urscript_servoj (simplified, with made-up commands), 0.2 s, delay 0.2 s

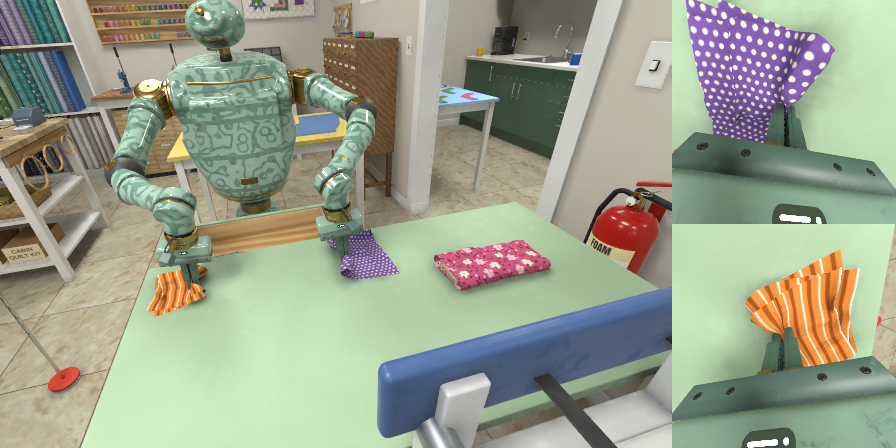R joints 70 17 -63 62 92 -116 78, 593 -164 814, 0 -9 -100, -1 -100 9, 4. L joints 92 25 -106 63 113 -86 62, 602 222 816, 1 9 -100, -5 -99 -9, 3. Torso joints 288. Base. Camera 1294 47 1338, -84 19 -51, 25 97 -5
right: servoj([1.2242, 0.2891, -1.0930, 1.0889, 1.6077, -2.0327, 1.3580])
right: rq_move(246)
left: servoj([1.6079, 0.4397, -1.8552, 1.1051, 1.9757, -1.5042, 1.0842])
left: rq_move(248)
set_torso([0.288])
set_base([0.000, 0.000, 0.0000])

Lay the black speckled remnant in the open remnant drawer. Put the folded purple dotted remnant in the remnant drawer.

right: servoj([1.2509, 0.3285, -1.0810, 1.1496, 1.6839, -2.1008, 1.4147])
right: rq_move(241)
left: servoj([1.6491, 0.4798, -1.8423, 1.1579, 2.0168, -1.5493, 1.1001])
left: rq_move(245)
set_base([0.000, 0.000, -0.0001])
